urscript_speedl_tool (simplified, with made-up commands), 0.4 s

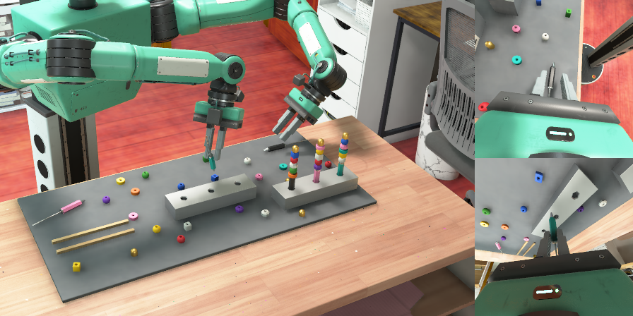R -23 903 1406, -13 91 -40, 95 0 -30, 14. L 160 976 1640, -60 74 -30, -45 -1 89, 30. Camera 1035, 2 54 84, 100 -4 0

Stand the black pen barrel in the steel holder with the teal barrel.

right: speedl(in_tool([0.051, 0.081, 0.002, -0.20, -0.57, -0.34]), a=5)
right: rq_move(230)
left: speedl(in_tool([0.000, 0.000, 0.000, 0.00, 0.00, 0.00]), a=5)
left: rq_move(186)
